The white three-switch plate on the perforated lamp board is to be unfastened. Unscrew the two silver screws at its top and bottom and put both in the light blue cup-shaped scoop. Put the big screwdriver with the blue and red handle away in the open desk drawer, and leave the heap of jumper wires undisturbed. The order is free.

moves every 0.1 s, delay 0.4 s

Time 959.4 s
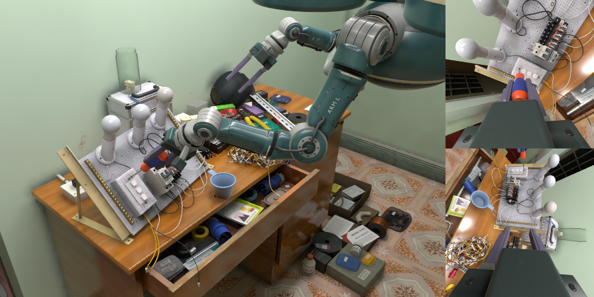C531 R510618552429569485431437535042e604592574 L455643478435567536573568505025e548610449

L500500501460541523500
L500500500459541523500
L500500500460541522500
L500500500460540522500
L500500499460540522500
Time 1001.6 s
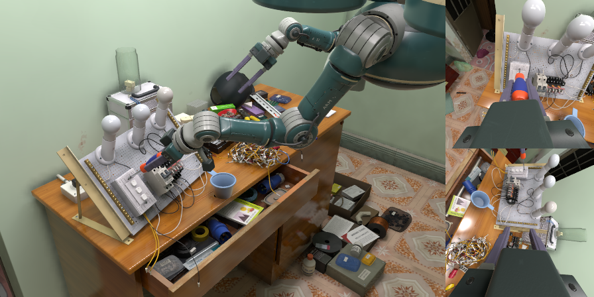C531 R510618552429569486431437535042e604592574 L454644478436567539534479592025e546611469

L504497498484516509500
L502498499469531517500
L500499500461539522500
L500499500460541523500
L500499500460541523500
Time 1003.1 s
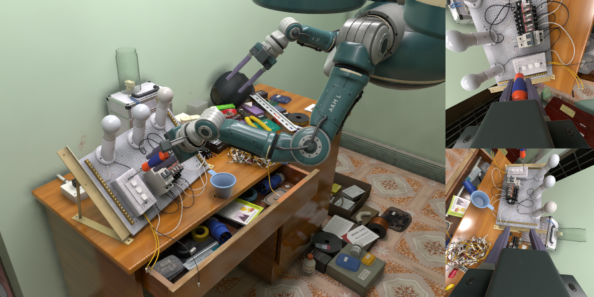C531 R510618552429569485431437535042e604592574 L456643478434566536544572447025e548607440

L500500499459540522500
L500500499459540523500
L500500500459541523500
L500500500460541522500
L500499499460541522500
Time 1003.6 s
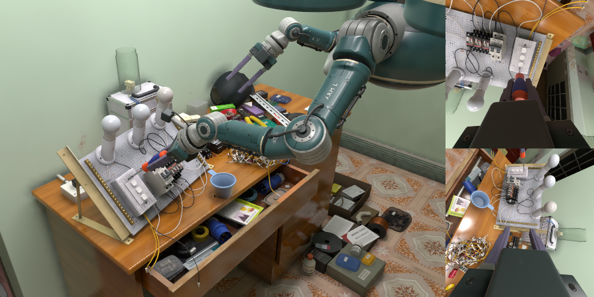C531 R510618552429569485431437535042e604592574 L456643478433565537464515408025e543595428

L500499499460541522500
L500499499459541523500
L499499500459541523500
L500500500460541523500
L500500500460540522500
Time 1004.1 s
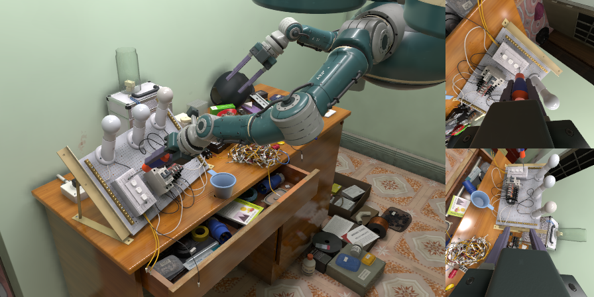C531 R510618552429569486431437535042e604592574 L456643478434564538425440471025e535581424

L500500499460540522500
L499499500460540523500
L499499500460540523500
L500500500459541523500
L500499500459540523500
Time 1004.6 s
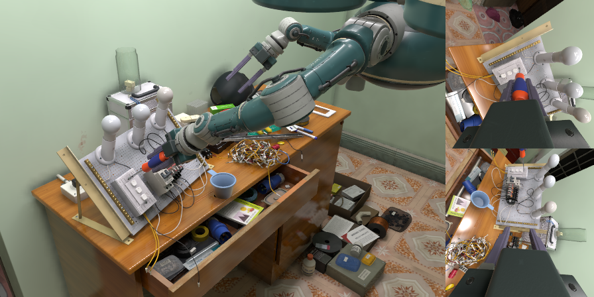C531 R510618552429569486431437535042e604592574 L456643478435565540471431566025e531573425

L500500500459541523500
L500500501461538521500
L499500501475525514500
L498501502
L499502501
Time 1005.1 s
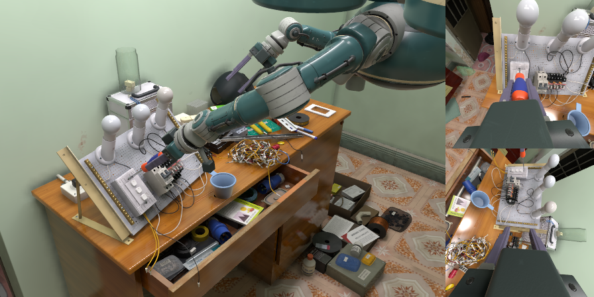C531 R510618552429569486431437535042e604592574 L455642478436567538549497587025e529570426

L499501501500500500500
L500500500
hold
hold
L499500500
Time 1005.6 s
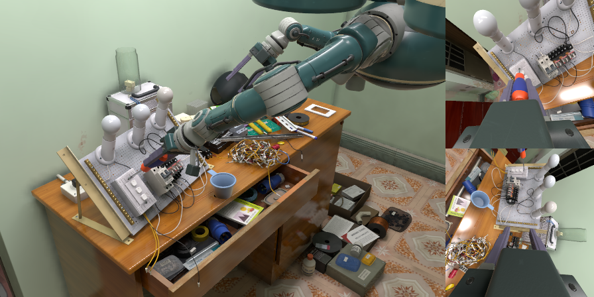C531 R510618552429569486431437535042e604592574 L455643478436567537573537558025e528570427

L498501501
L497502502
L498502501
hold
hold
L499501501516483491500
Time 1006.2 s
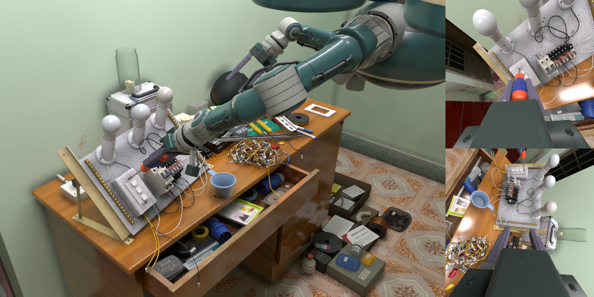C531 R510618552429569486431437535042e604592574 L455643478436567537573537558025e528570427

L499501501532467482500
L499501500540460478500
L499501500541459477500
L499501500542458476500
L499502500541459477500
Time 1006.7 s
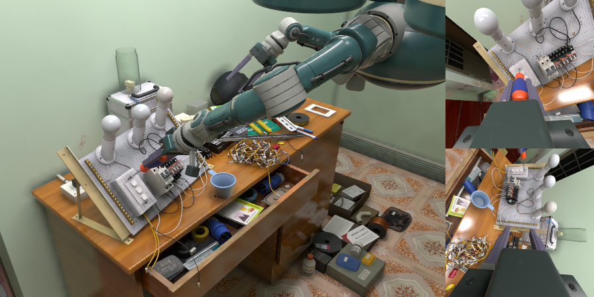C531 R510618552429569485431437535042e604592574 L454643478436567538569529566025e528571427

L499502500541459477500
L499502500541459477500
L500502501541458477500e505511499
L500502501541458477500
L500502501542458476500
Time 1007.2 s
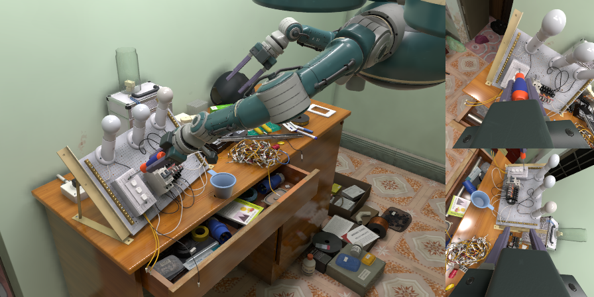C531 R510618552429569485431437535042e604592574 L454644478436566539504451587025e530574426

L499502501542459476500
L500502501541458477500
L500502501541458477500
L500502501542458477500
L500502501542459477500
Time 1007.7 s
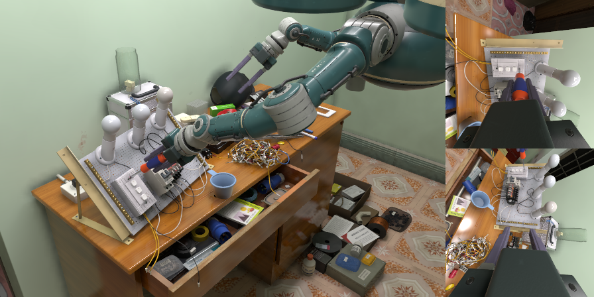C531 R510618552429569485431437535042e604592574 L455644478434564539435425513025e533579425

L500502501541459477500
L499501501541459477500
L499501502541459476500
L499501502542459476500
L500501502541459477500
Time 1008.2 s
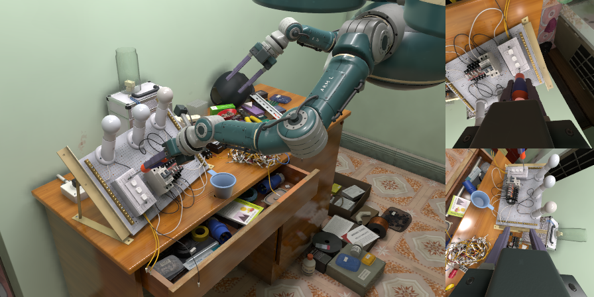C531 R510618552429569486431437535042e604592574 L455644478433564537439481423025e541593427

L500501502541459477500
L499501502541459477500
L499501501542459477500
L499501501541459477500
L498501501542459477500
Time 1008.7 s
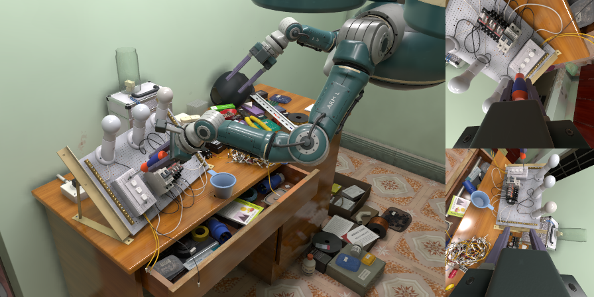C531 R510618552429569486431437535042e604592574 L455643479434566536513557419025e547606439

L498501501541459477500
L498501501541459477500
L498501501541459477500e496499519
L498501500541459477500e497499509
L498501500542459477500
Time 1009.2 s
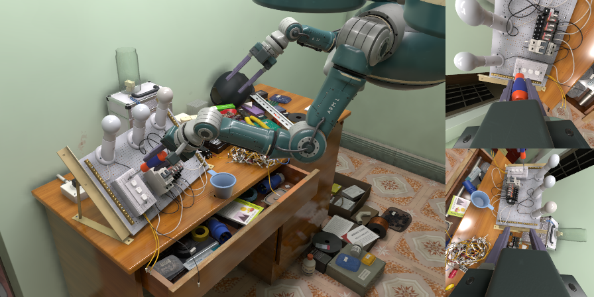C531 R510618552429569486431437535042e604592574 L455643479435567536573568504025e548612455

L498501500539461479500
L499501501525474486500
hold
L498501501502498499500
hold
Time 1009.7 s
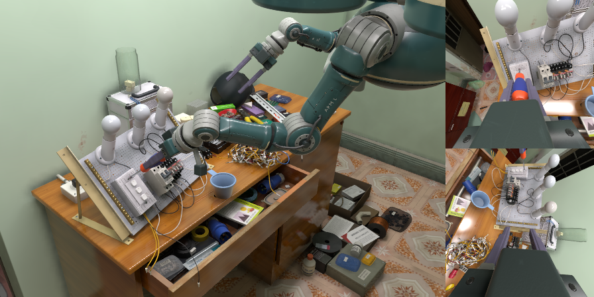C531 R510619552429569486431437535042e604592574 L454643478437567538554503584025e546612464

hold
L502499499
L504497498497503502500
L504497498484516509500
L501498499469531518500
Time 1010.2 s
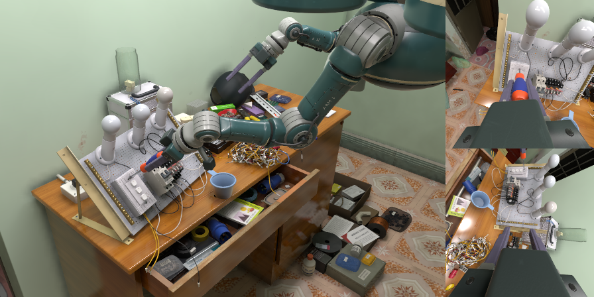C531 R510618552429569485431437535042e604592574 L454643478436567539532477592025e546611469

L500499500461539522500
L500499500460541523500
L500499500460541523500
L500499500459541523500
L500500501459541523500
